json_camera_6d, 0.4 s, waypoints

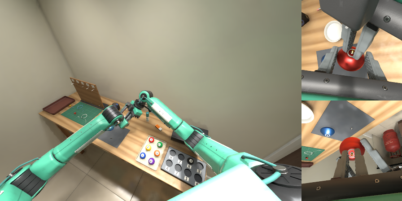R -160 124 715, -64 72 28, 38 61 -70, 12. L -175 138 716, 4 32 95, 67 69 -27, 54. Camera 1507, 0 -77 -63
{"right": {"position": [-0.160, 0.124, 0.715], "rotation": [0.671, 0.339, 0.659, 0.377, 0.610, -0.697], "gripper": 0.012}, "left": {"position": [-0.175, 0.138, 0.716], "rotation": [0.743, -0.642, 0.188, 0.668, 0.695, -0.266], "gripper": 0.054}}

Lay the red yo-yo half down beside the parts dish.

{"right": {"position": [-0.161, 0.124, 0.715], "rotation": [0.089, -0.296, 0.951, 0.765, 0.632, 0.125], "gripper": 0.012}, "left": {"position": [-0.175, 0.138, 0.716], "rotation": [0.743, -0.643, 0.188, 0.668, 0.695, -0.266], "gripper": 0.045}}
